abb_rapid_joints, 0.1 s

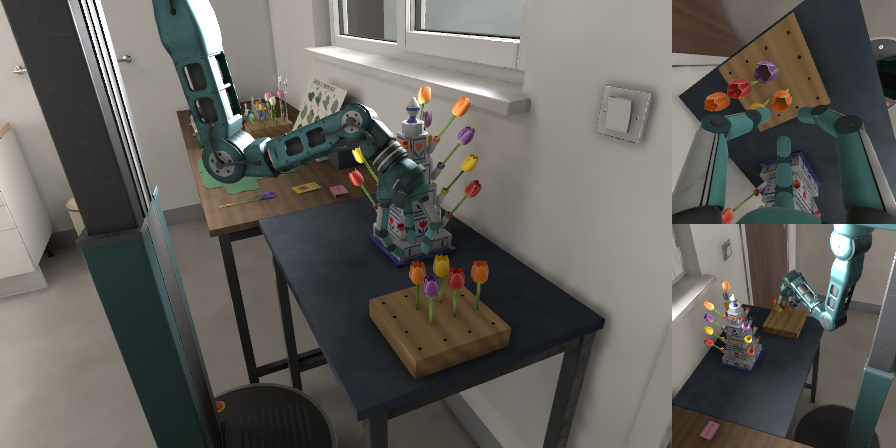R joints 26 0 111 -21 -65 -153, 414 -213 186, 12 -14 -98, -61 77 -18, 39, tips 0 -28 153, 24 14 153, -24 14 153. Torso joints 845. Base. Camera 138 -882 608, 18 87 -46, 97 -23 -7
MoveAbsJ [25.7,0.2,111.2,-21.4,-65.5,-153.4], vmax, fine, tool0;
g_MoveTo 38.7;
Set_thumb [0.0,-27.7,152.8];
Set_index [23.7,13.7,152.8];
Set_middle [-24.1,13.9,152.6];
Set_torso [845.0];
Set_base [0.0,0.0,0.0];

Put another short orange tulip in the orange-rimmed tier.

MoveAbsJ [27.1,1.0,108.8,-21.6,-64.0,-153.4], vmax, fine, tool0;
g_MoveTo 38.3;
Set_index [24.0,13.5,152.8];
Set_middle [-24.1,14.2,152.5];
Set_base [-0.1,0.0,0.0];
